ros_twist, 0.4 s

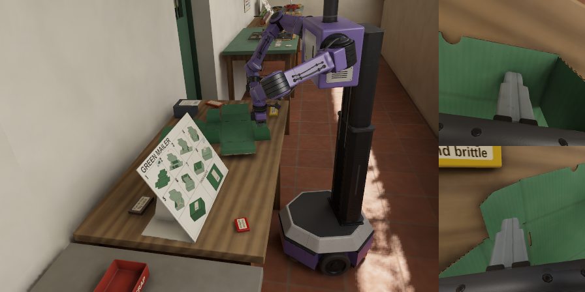R 361 -214 64, 0 44 -90, 1 90 44, 0. L 363 38 15, 0 0 -100, 1 100 0, 0. Base. Camera 517 1534 781, 3 -88 -48, -100 1 -8

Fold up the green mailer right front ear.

right_twist: {linear: {x: -0.003, y: -0.098, z: -0.097}, angular: {x: -0.64, y: 0.00, z: 0.01}}
right_gripper: {position: 0.000}
left_twist: {linear: {x: 0.000, y: 0.000, z: 0.000}, angular: {x: 0.00, y: 0.00, z: 0.00}}
left_gripper: {position: 0.000}
cmd_vel: {linear: {x: 0.000, y: 0.000}, angular: {z: 0.000}}
